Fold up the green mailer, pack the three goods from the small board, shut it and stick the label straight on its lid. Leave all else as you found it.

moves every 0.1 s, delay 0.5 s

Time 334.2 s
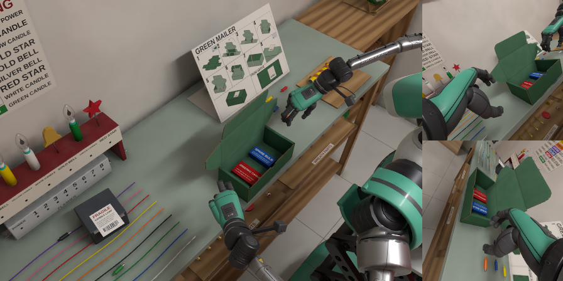C550 R579756488490599514406495465050t515514625i524579625m506579625r490540566l478540559e689696511 L516746396502582557536552423062t515492624i524415626m506415625r490460566l479461560e580720291

R523505552497518499500
R521506553498518499500
R521506553498518500500
R520506553498519500500
R521506553497519500500
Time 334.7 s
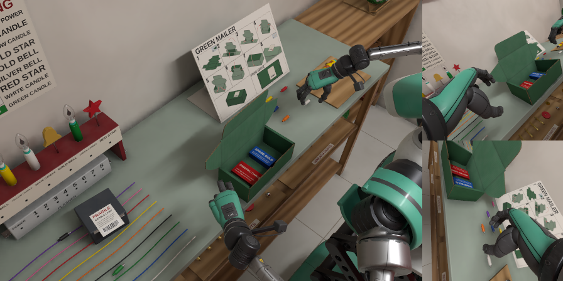C550 R593757509494599511400495495050t515514625i524579625m506579625r490540566l478540559e704700507 L516746396502582557536552423062t515492624i524415626m506415625r490460566l479461560e580720291

R521506552497518499500e498498502
R521506552498518499500e495496503
R520505553498518500500
R520506553498518500500
R520507552498519500500
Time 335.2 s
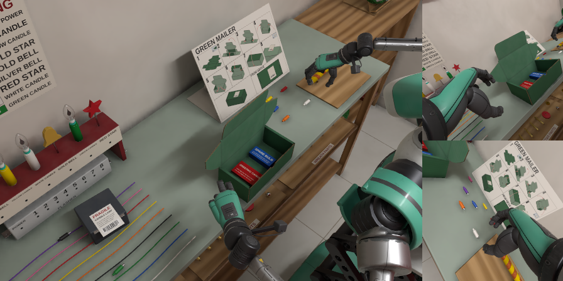C550 R604760536498600507404496527050t515514625i524579625m506579625r490540566l478540559e709703504 L516746396502582557536552423062t515492624i524415626m506415625r490460566l479461560e580720291

R519506549498517500500
R512503532499511500500
R505501513
hold
hold
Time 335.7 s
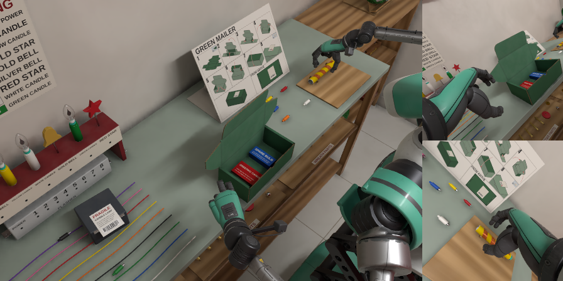C550 R614763563500600502417499556050t515514625i524579625m506579625r490540566l478540559e707702505 L516746396502582557536552423062t515492624i524415626m506415625r490460566l479461560e580720291

hold
R500514503t500505500i499495500m500495500
R500528506500499500500t501509499m500496499r500500499
R500535505t500502500i500498500m500498500r500501500
R500531503t500506499i500497499m500497499r500501500e491505504
